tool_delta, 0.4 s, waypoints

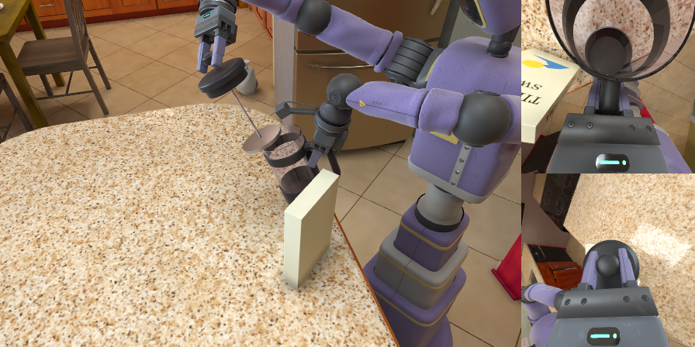R -101 336 652, -12 60 -79, -73 48 48, 30. L 97 559 647, -24 97 11, 34 -2 94, 19. Camera 736, -2 68 73, 100 3 0

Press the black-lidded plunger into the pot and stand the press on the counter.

R465520482503500513470 L499495495501493498481
